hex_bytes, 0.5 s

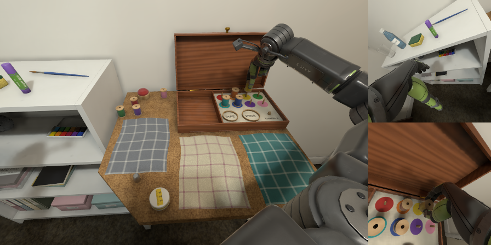R 274 334 594, -1 100 1, 29 -1 96, 24, tips 15 27 124, 24 66 125, 6 66 125, -10 43 56, -22 42 51. L -463 241 195, 0 100 0, 52 0 -85, 96, tips 15 12 123, 21 -106 124, 4 -106 125, -13 -107 122, -28 -104 102. Base. Head -31 43. Camera 427, 0 68 73, 100 0 0

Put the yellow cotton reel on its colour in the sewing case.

8008028A580C7EE800E79800800800800800800800800800800800800800800800800800800800800800000800800800800800800800800800800800800800800800800800800800800
